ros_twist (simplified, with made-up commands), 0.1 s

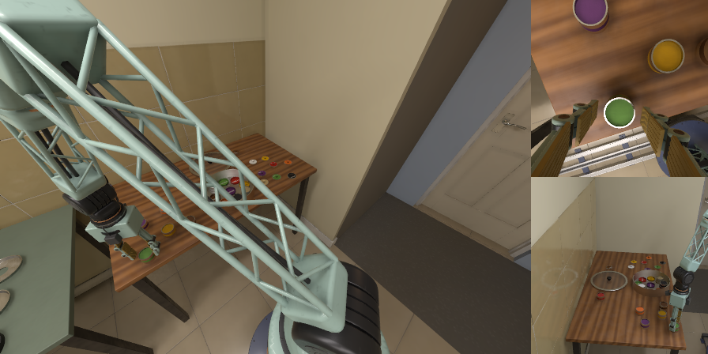R 636 331 54, 0 0 -100, -45 -89 0, 80. Base. Camera 46 157 769, 59 -47 -65, -62 -78 0

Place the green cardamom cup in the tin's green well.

twist: {linear: {x: 0.000, y: 0.000, z: 0.000}, angular: {x: 0.00, y: 0.00, z: 0.00}}
gripper: {position: 0.040}
cmd_vel: {linear: {x: 0.000, y: 0.000}, angular: {z: 0.00}}
